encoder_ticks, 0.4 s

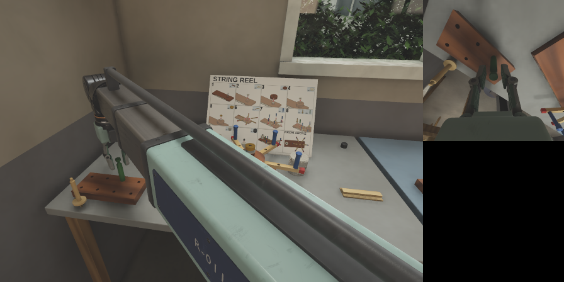R joints 45 91 129 129 0 -91 0, 556 -508 95, 0 0 -100, -71 -71 0, 31. Torso joints 558. Base. Camera 192 23 494, 13 -86 -49, -99 -15 0
2562,3086,129,129,2049,1008,2048,31,558,0,0,2048

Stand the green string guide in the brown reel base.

2562,3067,129,129,2049,1026,2048,31,558,0,0,2048
